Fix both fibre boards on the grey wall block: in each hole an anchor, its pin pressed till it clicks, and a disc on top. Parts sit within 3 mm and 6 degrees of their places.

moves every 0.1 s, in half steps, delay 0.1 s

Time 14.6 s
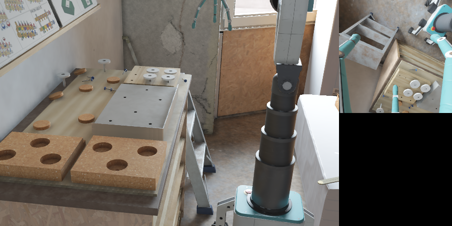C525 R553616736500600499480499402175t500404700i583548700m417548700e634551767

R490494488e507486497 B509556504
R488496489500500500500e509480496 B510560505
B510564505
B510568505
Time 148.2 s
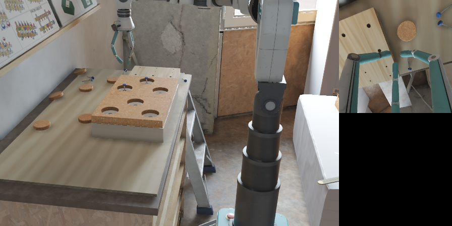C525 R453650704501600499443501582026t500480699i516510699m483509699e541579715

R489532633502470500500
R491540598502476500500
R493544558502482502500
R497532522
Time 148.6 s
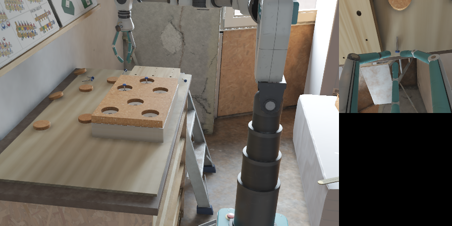C525 R451657725501600499430501571026t500480699i516510699m483509699e540580714

hold
R502500498
hold
hold
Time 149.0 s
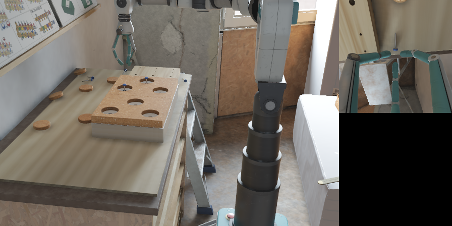C525 R451660727500600500428500569026t500480699i516510699m483509699e540582713

R500512490
R498526483500498500500
R496538479
R496536481
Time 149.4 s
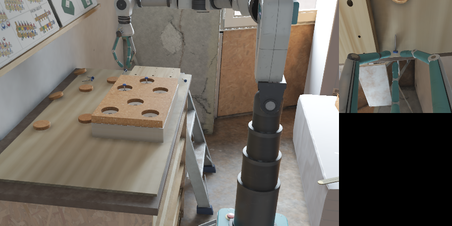C525 R450664726500600500427500569026t500480699i516510699m483509699e539582713

R501524486
hold
hold
Rt500502500i498498500m502499500
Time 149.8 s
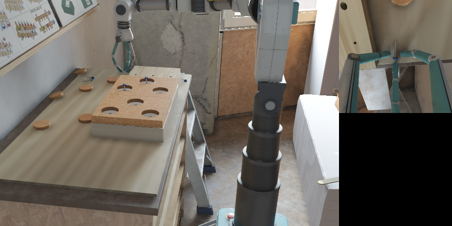C525 R450668724500600500427500569026t500480699i516510699m483509699e539585712

R502498498500498500500t500504500i496497500m504498500
Rt500504500m504498500
Rt500504500i496498500m504498500
Rt500504500i496498500m504498500
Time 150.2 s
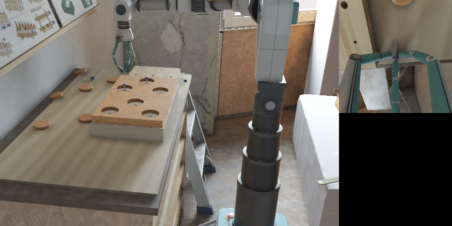C525 R450668724500600500427500568018t500484699i513507699m486508700e539585712

Rt500504500i496498500m505498500
Rt500504500i496498500m505497500
Rt500504500i496498500m505497500
R501498496t500504500i496497500m505497500
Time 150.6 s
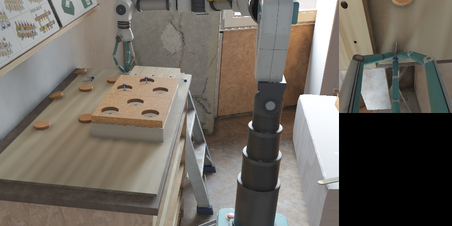C525 R450668724500600500427500568009t500490699i508505699m489506700e539585712

Rt500505500i496497500m505497499
Rt500502499i496498498m505497498
Rt500506497i491495495m510494495
hold
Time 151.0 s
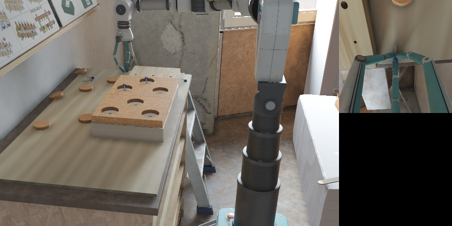C525 R450668724500600500427500568006t500491700i506504700m490506700e538585712

Ri492495497
Rm509495497
Rt500504499i494496498m508496498
Rt500503499i495497498m506497498
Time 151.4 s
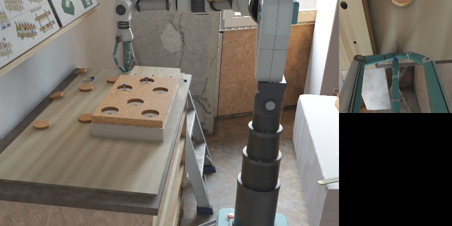C525 R450668724500600500427500568004t500492699i506504699m491505699e538585712

hold
R503492497500502500500t500504499i494497498m507496498
R506472493498508500500
R508448490494518501500
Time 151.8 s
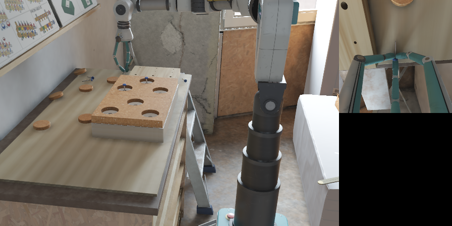C525 R450668724500600499427501568005t500491699i506504699m491505700e538585712

R516446481486538499500
R526458473478558497500
R530474466473570492500
R532478466470574489500
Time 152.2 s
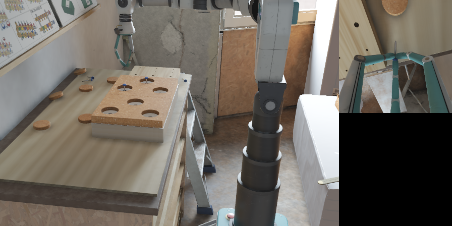C525 R453660720500600490446508584005t500492699i506504699m491505700e541583714

R531478464470574487500
R532480464469572483500e520504511
R531478464469572481500e520504511
R531480464470570477500
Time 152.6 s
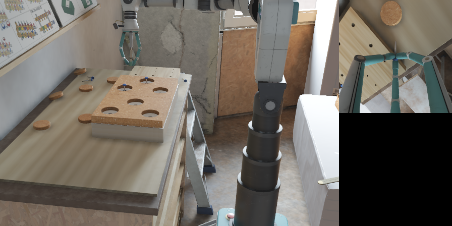C525 R458656713500596472489528595005t500492699i506504699m491505700e546584717

R531480464471570473500
R531482464470568471500
R532484464470568467500
R532484464469566464500
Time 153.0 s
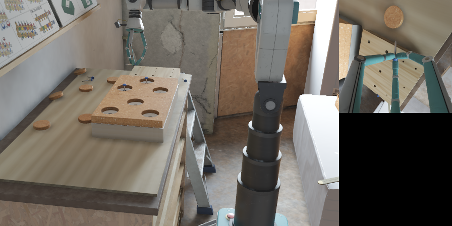C525 R463653706499589455534542584005t500492699i506504699m491505700e551585719

R531486464470564461500
R531488464470562459500
R531492462469560456500
R531494462469558454500
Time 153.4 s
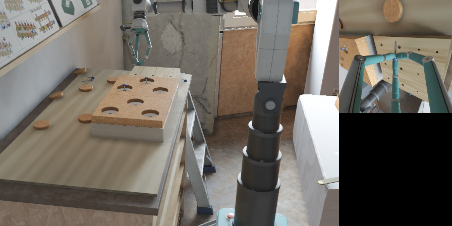C525 R468651699498580440573542554005t500492699i506504699m491505700e556587720

R531496462470554450500
R531496464470552448500
R531496462469550446500
R533496462469548444500
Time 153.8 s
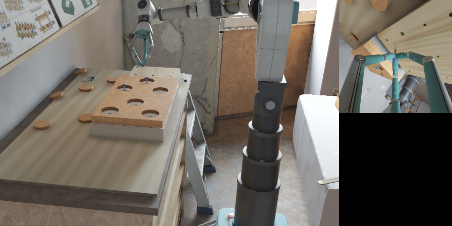C525 R473649691498568426595523519005t500492699i506504699m491505700e561590721

R533496462468546442500
R531498462469544438500
R531498462469540436500
R529500461471536438500
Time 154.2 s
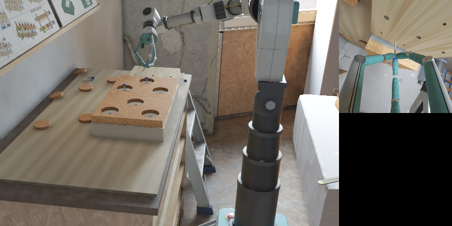C525 R478648684497553415599488489005t500492699i506504699m491505700e566593722

R525508462476526450500
R518520465483518466500
R510518474492508482500
R505510485495504493500
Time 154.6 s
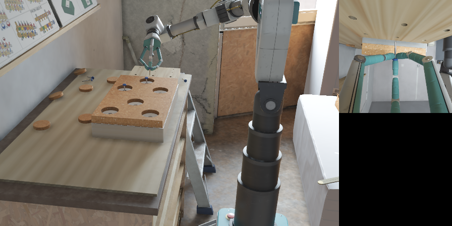C525 R481649678497542409589460479005t500492699i506504699m491505700e569596722

hold
R503498497500500500500
hold
R501496496
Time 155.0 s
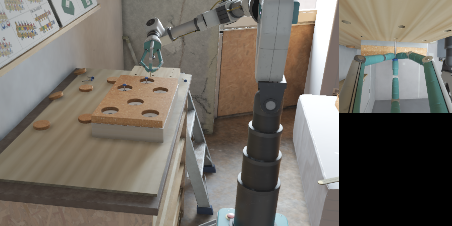C525 R482651677497540408588457478005t500492699i506504699m491505700e569597722

R502500490
R502504482
R503506476
R501506476
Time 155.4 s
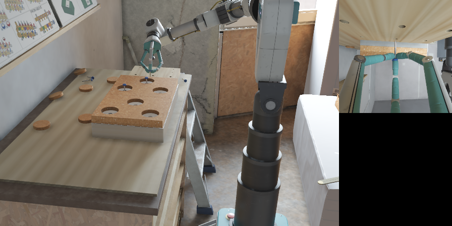C525 R482651675497540409588457478005t500492699i506504699m491505700e569597722

R501506478
R502506482
R501506484
R503506486
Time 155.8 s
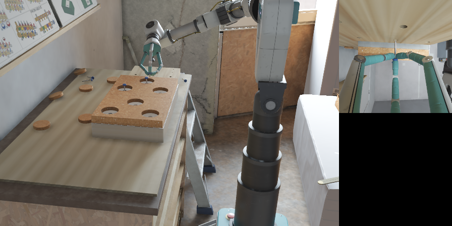C525 R482653672497540409588457478005t500492699i506504699m491505700e569598721

R502510492
R502516498e491504496
R501520504
R501518504t500503499i495498498m505497498
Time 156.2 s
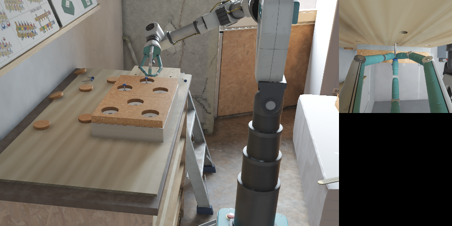C525 R482655671497540409588457478005t500492699i506504699m491505700e569598721

R502512502t500501499i498499499m502499499
Rt500499500i501500500m499500500
Rt500499500i501501500m499501500
Rt500498500i502501500m498501500
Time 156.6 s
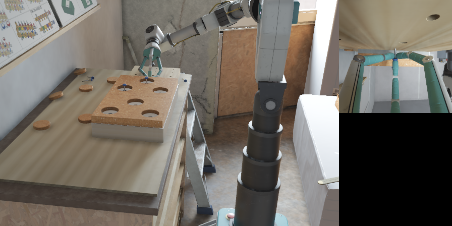C525 R482658672497540409588457478007t500490699i507504700m490506700e568599720

Rt500497500i502501500m498501500
Rt500494500i506503500m496503500
Rt500491500i509505500m493504500
Rm495503499
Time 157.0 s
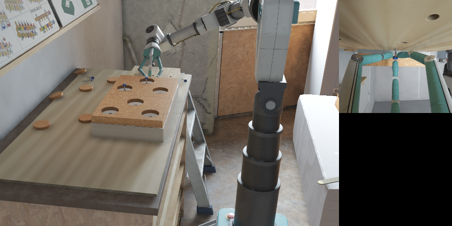C525 R482658672497540409588457478013t500487699i510505700m487507700e568599720

hold
hold
hold
R503486495513502495500
